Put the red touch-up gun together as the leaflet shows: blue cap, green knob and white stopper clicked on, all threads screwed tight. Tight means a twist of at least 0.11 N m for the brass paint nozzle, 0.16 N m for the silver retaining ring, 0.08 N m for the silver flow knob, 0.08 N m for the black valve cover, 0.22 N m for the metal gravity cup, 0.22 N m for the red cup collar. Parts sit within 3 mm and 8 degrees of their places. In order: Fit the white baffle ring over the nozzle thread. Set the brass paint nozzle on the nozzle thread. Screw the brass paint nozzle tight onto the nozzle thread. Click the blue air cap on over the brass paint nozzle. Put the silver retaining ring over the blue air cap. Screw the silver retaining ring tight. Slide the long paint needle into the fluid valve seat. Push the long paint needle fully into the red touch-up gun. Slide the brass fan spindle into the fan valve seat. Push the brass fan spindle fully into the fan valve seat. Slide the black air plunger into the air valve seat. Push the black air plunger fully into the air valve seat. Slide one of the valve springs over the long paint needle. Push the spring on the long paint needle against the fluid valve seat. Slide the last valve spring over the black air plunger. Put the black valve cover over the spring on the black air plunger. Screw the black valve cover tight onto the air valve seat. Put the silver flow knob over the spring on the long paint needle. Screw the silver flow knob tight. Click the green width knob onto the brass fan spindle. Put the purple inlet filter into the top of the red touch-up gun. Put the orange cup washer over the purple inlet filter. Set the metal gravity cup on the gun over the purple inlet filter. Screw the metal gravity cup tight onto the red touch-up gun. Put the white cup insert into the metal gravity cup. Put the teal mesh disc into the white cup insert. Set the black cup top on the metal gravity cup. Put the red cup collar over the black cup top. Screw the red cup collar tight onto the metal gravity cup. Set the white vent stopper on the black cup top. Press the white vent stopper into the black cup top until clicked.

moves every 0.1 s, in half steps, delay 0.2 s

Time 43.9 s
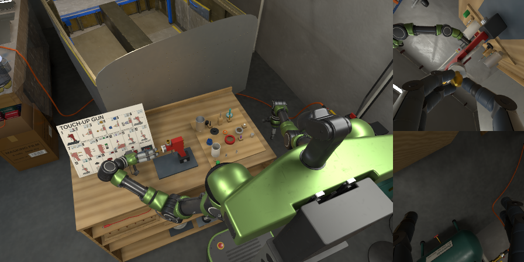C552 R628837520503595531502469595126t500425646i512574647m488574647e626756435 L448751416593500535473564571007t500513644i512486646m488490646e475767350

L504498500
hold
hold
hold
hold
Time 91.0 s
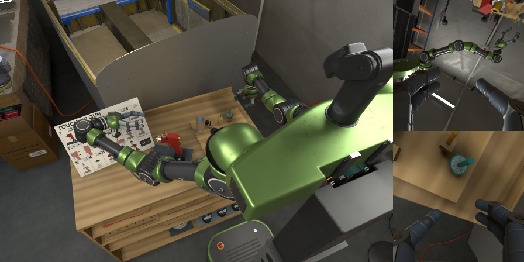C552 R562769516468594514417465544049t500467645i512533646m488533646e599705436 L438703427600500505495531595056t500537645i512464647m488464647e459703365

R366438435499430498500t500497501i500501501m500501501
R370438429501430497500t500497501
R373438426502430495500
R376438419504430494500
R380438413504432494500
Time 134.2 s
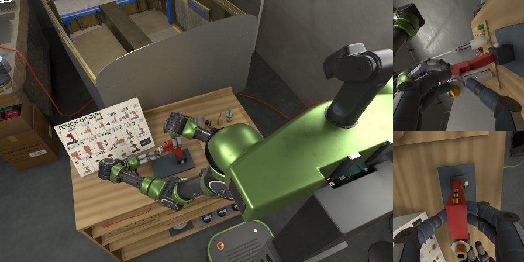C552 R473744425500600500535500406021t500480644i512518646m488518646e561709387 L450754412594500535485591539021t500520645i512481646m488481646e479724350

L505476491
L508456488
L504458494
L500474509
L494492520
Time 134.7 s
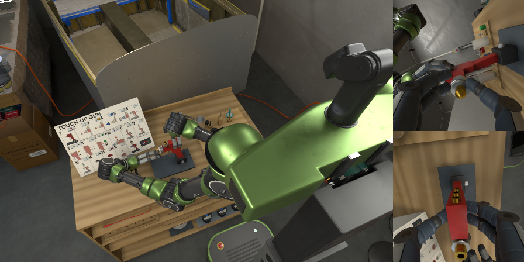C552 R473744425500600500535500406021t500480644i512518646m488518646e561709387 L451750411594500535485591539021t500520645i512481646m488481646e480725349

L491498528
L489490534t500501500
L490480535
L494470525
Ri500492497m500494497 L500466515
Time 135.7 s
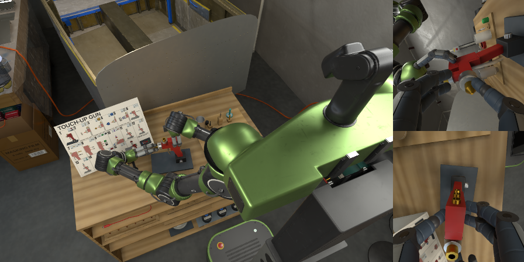C552 R473744426499600501534501406022t500476646i512516645m488513644e561709387 L448748418594500535486592538028t500526646i512481646m488481646e475721354

L500510504t500490498
L511508480
L515508469
L514510472t500497499
L510512478t500500499
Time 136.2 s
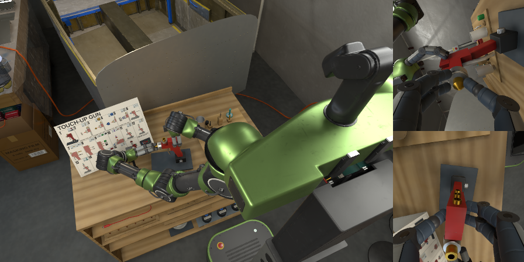C552 R473744426499600501534501406022t500476645i512517645m488513644e561709387 L447751420594500535485591539016t500515644i512481646m488481646e474720354

L513510475t500505501
L516506467t500506501
L516508467
L512514473t500503501
L507520486
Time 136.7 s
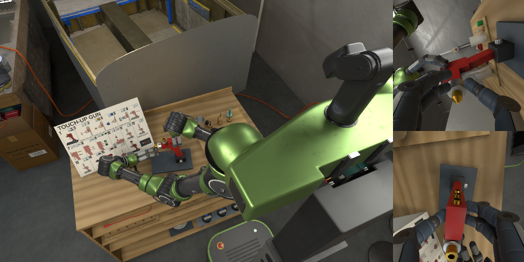C552 R473743426499600501534501406022t500476645i512517645m488513644e561709387 L449754414594500535485591539020t500518645i512481646m488481646e478723351

L504518494
L504500494
L507482490
L508478488
hold
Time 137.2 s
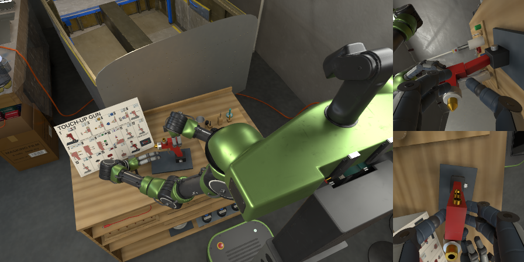C552 R473743426499600501534501406022t500476645i512517645m488513644e561709387 L450756412594500535485591539022t500520645i512481646m488481646e478724350

hold
L503496497
hold
hold
R503498497500500500500t500520493m500499500
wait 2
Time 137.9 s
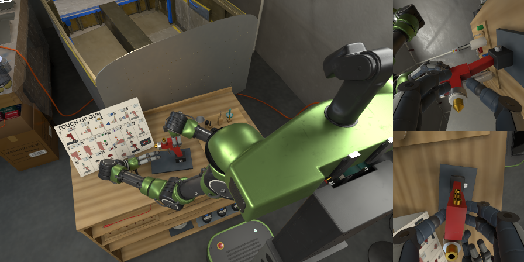C552 R473743426499600501534501406022t500476645i512517645m488513644e561709387 L450754412594500535485591539022t500520645i512481646m488481646e479724349

hold
hold
Rt500514495i500493498m500499500 L498496496
Rt500504499i500498500 L492496493
Rt500499500i500501500m500501500 L484496489
Rt500498500i500503500m500503500 L482498488
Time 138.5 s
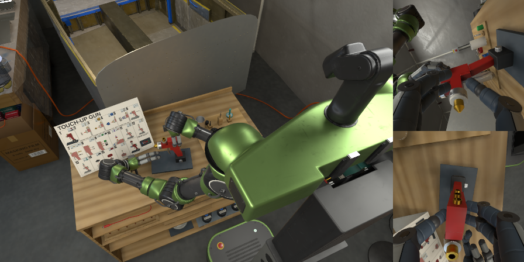C552 R472743426499600501534501406022t500476645i512518645m488514645e560709387 L450754412594500535485591539022t500520645i512481646m488481646e478724349

Rt500500499i500505500m500505500 L477498488
Rt500500499i500506500m500506500 L477498488
R503492492t500497499i500510501m500513501 L485498491
R502488490498498501500t500497499i500509501m500512502
R502478490i500507501m500510501
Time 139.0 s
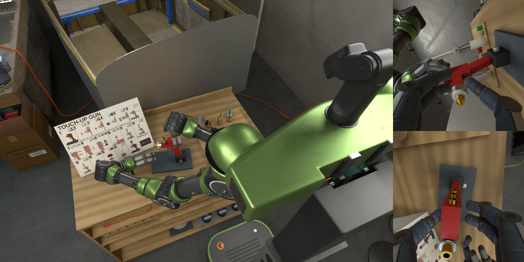C552 R473743426500600501534501406035t500468646i512522646m488519645e560709387 L445754409594500535485591539022t500520645i512481646m488481646e474721350

R504470494m500505501
R503460497i500502500
R504456498t500503499
R504456498t500504499m500501500
R504464498t500503500
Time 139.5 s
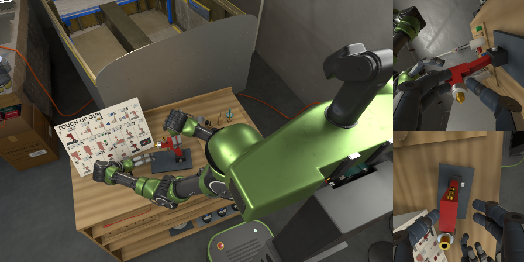C552 R473738424499600500535500406050t500463645i512530647m488530647e559708387 L445754409594500535485591539022t500520645i512481646m488481646e474721350

R504474498t500503501
hold
hold
hold
hold
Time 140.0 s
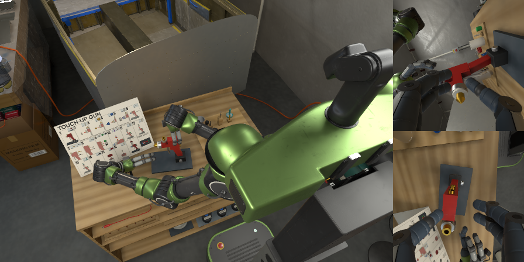C552 R473732424499600500535500406046t500468646i512531646m488531647e558706387 L445754409594500535485591539022t500520645i512481646m488481646e474721350

R504474498
R504450505
R513426525497506503500
R527422551495512509500
R540428585492522517500
R550436611490526522500
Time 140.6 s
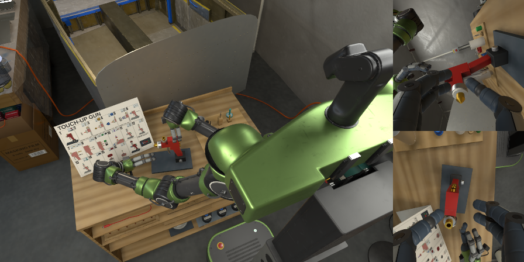C552 R473725426498600499533500406045t500468646i512531646m488531647e557704390 L445754409594500535485591539022t500520645i512481646m488481646e474721350

R551442628491526528500
R549440629495524533500
R543440616499518533500
R537438597502514530500
R532444578502510525500
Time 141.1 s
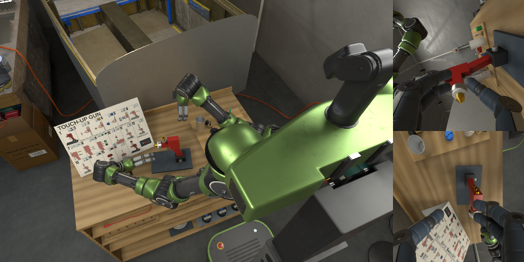C552 R482711450480598496517499401045t500468646i512531646m488531647e562704404 L445754409594500535485591539022t500520645i512481646m488481646e474721350

R526452558503508521500
R521470537501506513500
hold
R506494504
hold
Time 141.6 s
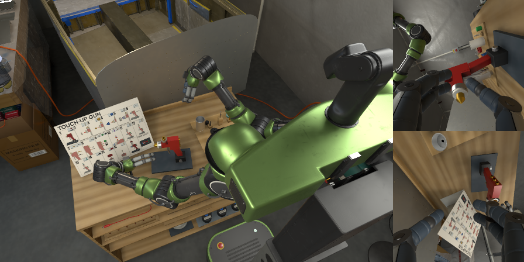C552 R487702464465594499510502401045t500468646i512531646m488531647e565703410 L445754409594500535485591539022t500520645i512481646m488481646e474721350

hold
hold
L485500485499496498500
L473508473498492496500
L499522463498480486500
L546534466496472477500
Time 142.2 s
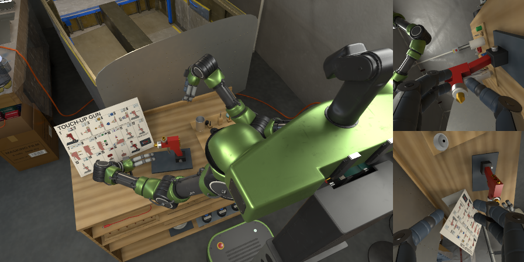C552 R487701465465594499510502401045t500468646i512531646m488531647e565703410 L443755408593500536485591539022t500520645i512481646m488481646e472720349

L601534481495470469500
L636522501495478465500
L653508519494488463500
L659500527494496463500
L656494531493504466500
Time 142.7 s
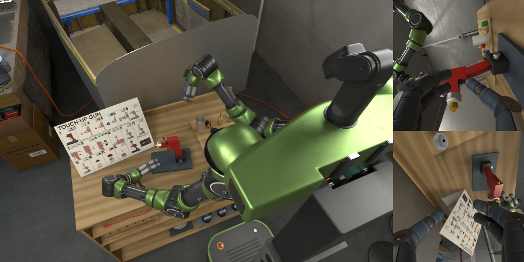C552 R487701464465594499510502401045t500468646i512531646m488531647e565703410 L457760405584485552496594534022t500520645i512481646m488481646e493732341

L655490527493510466500
L656486525492516467500
L656486520490522467500
L658486515488526468500
L658486510486530469500
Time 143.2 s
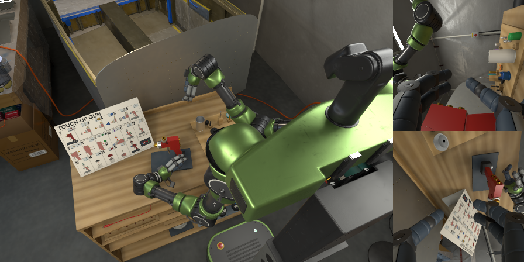C552 R487702465465594499510502401045t500468646i512531646m488531647e565703410 L489758411581467549521594529022t500520645i512481646m488481646e514737335

L657488504484534470500
L653488495482536471500
L641492487481534473500
L626492479483530477500
L602492474485524481500
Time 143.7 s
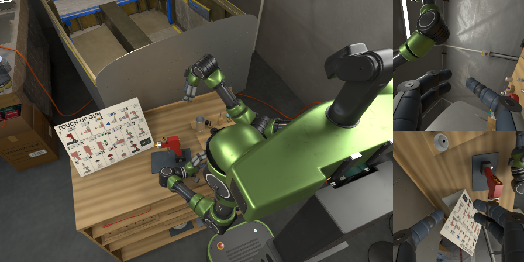C552 R487702465465594499510502401045t500468646i512531646m488531647e565703410 L521755412581453535546588511022t500520645i512481646m488481646e524738329

L580492473486518484500
L550494480490512491500
L526498489494506496500
hold
hold
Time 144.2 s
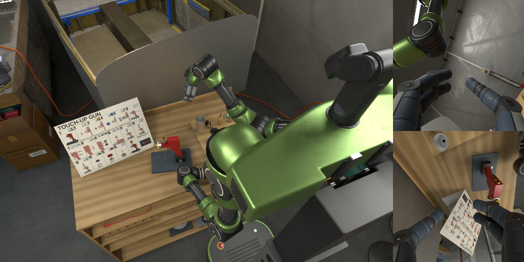C552 R487701464465594499510502401045t500468646i512531646m488531647e565703410 L539754407580447528557582494022t500520645i512481646m488482646e527738324

L502498499
hold
B500501500
B500506499
B499512499
B499519498
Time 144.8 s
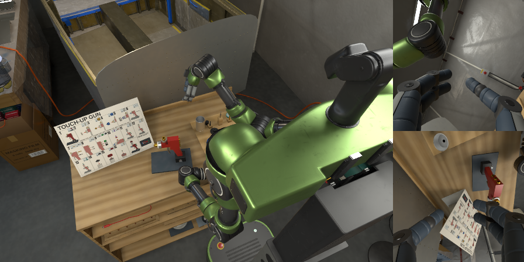C552 R487701465464593499510502401045t500468646i512531646m488531647e565703410 L539754407580447528557582494022t500520645i512481646m488482646e526738323

B499526498
B499533497
B498539496
B498543496
B498548495
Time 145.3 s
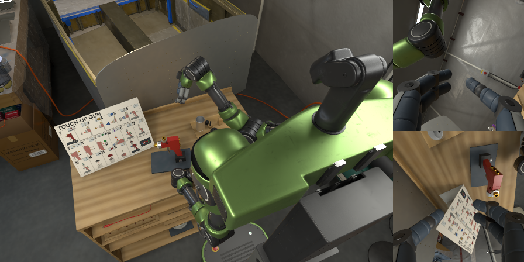C552 R475702460464593499509502400045t500468646i512531646m488531647e553703404 L527754402580447528557582493022t500520645i512481646m488482646e514738318

B498553495
B497558494
B497561495
B497563494
B497566494
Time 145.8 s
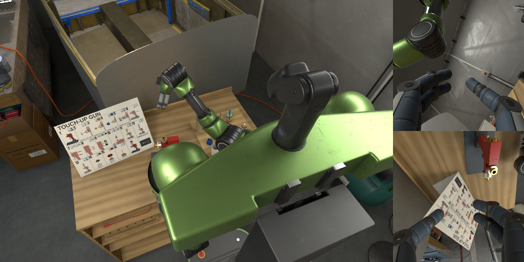C552 R452702451464593500507502400045t500468646i512531646m488531647e529703394 L503754392581447526557582492022t500520645i512481646m488482646e488738308

B497568493
B497569494
B497568494
B497568494
B497567493
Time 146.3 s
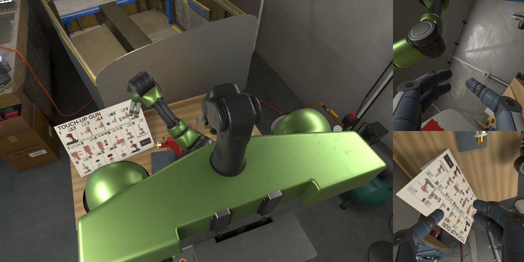C552 R423702439465594500505502400045t500468646i512531646m488531647e498703381 L472754379581447524557582491022t500520645i512481646m488481646e456738296

B497566493
B497563494
B498560495
B498557495
B498553495
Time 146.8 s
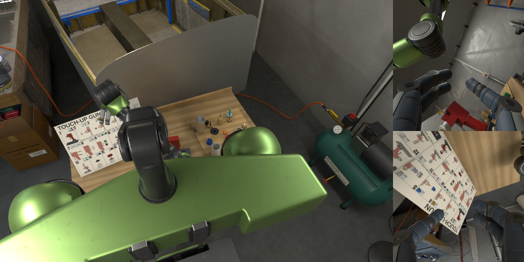C552 R395702429465594501503502400045t500468646i512531646m488531647e469703369 L443754368581447522557582490022t500520645i512481646m488482646e425738286

B498548495
B498542496
B498537496
B498531497
B499525498
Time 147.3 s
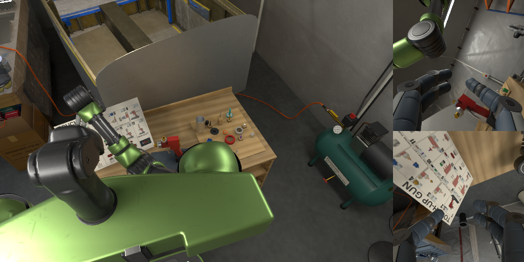C552 R374702423465594502501502400045t500468646i512531646m488531647e448703362 L422754361582447521556582489022t500520645i512481646m488481646e402737279

B499518498
B500511499
hold
hold
hold
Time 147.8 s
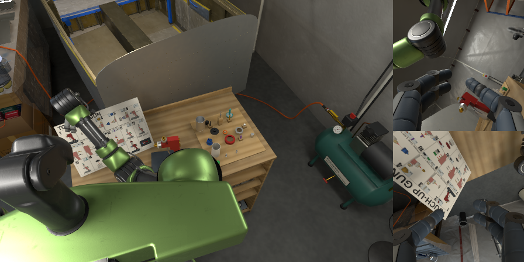C552 R367702420465594502500502400045t500468646i512531646m488531647e440703359 L414754358582447521556582488022t500520645i512481646m488481646e394737276

hold
hold
hold
hold
hold
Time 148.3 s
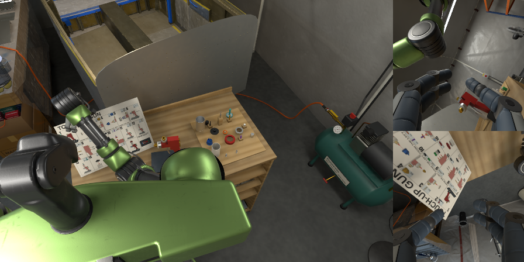C552 R368701421465594502500502400045t500468646i512531646m488531647e440703359 L415754358582447521556582488022t500520645i512481646m488482646e394737276

hold
hold
L513502520496506506500
L525506546492514512500
L542508575490520522500
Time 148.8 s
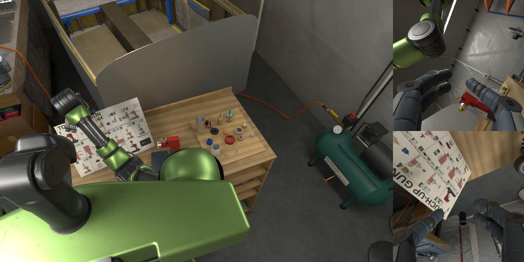C552 R368701421465594502500502400045t500468646i512531646m488531647e440703359 L415754359582447520556582488022t500520645i512481646m488482646e394738277

L557508593489526529500
L571504611484526533500
L580500624481526535500
L577496634474522536500
L569492640469518534500
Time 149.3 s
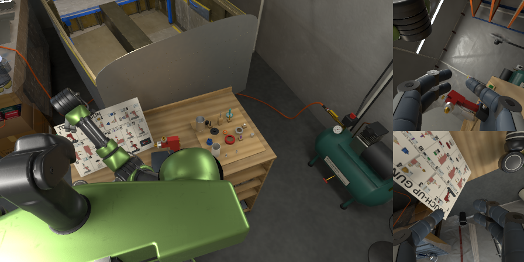C552 R367702421465594502500502400045t500468646i512531646m488531647e440703359 L426756378593465509536589471022t500520645i512481646m488482646e388737297

L553486647460512533500
L537482648450504531500
L515478640444498527500
L496476624441494524500
L495478596449492518500
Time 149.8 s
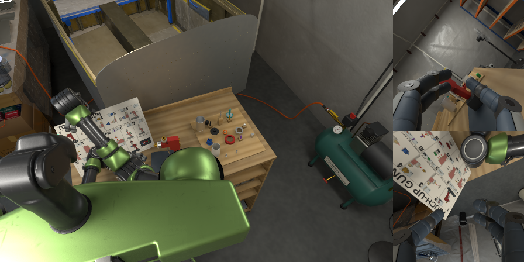C552 R368702421465594502500502400045t500468646i512531646m488531647e440703359 L437754409599489508514581443022t500520645i512481646m488482646e387725331

L505482566460492513500
L525488537476494506500
L536492517
L531496506
hold
